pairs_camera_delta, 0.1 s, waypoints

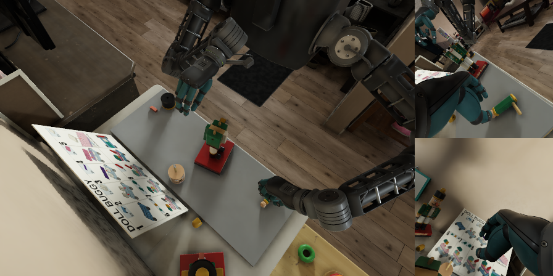R -50 -82 655, -34 79 50, -54 27 -80, 27, tips 15 26 124, 23 67 126, 6 68 125, -10 41 66. L 199 184 750, -16 52 84, 63 71 -32, 30, tips 15 -25 124, 23 -70 125, 6 -69 125, -10 -40 65. Base. Camera 817, 2 -48 -88

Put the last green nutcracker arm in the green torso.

R: position x=-60 y=+19 z=+18 rotation rx=+8.8 ry=-7.6 rz=-12.2 grip=+1 thumb thumb_x=+0 thumb_y=+0 thumb_z=+0 middle middle_x=+1 middle_y=+1 middle_z=+0 ring ring_x=+0 ring_y=+0 ring_z=+0 | L: position x=+0 y=+3 z=+4 rotation rx=-0.5 ry=+0.2 rz=-0.3 grip=+3 thumb thumb_x=+0 thumb_y=+2 thumb_z=+1 index index_x=+0 index_y=-1 index_z=+0 middle middle_x=+0 middle_y=-2 middle_z=+0 ring ring_x=+0 ring_y=-1 ring_z=+0 | base forward=+0 left=+0 turn_left=+0.0
